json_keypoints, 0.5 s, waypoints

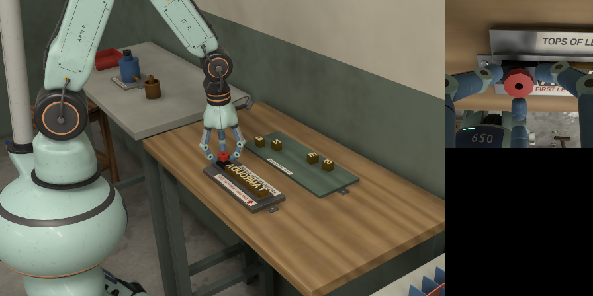R 327 -115 57, 0 0 -100, -49 -87 0, 39, tips 0 -27 146, 24 14 146, -24 14 146. Base. Camera -289 -1203 756, 43 76 -48, 85 -53 -8
{"arm": {"points": [327.8, -115.5, 177.0, 341.6, -89.7, 56.9, 312.8, -141.3, 57.0], "thumb": [0.0, -27.4, 146.0], "index": [23.8, 13.7, 146.3], "middle": [-24.1, 14.2, 146.0]}, "base": [0.0, 0.0, 0.000]}

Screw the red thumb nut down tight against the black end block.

{"arm": {"points": [328.3, -115.7, 177.3, 310.6, -91.1, 57.5, 344.2, -139.9, 57.2], "thumb": [0.0, -27.4, 146.1], "index": [23.6, 13.5, 146.3], "middle": [-23.4, 14.3, 146.0]}, "base": [0.2, -0.7, -0.001]}
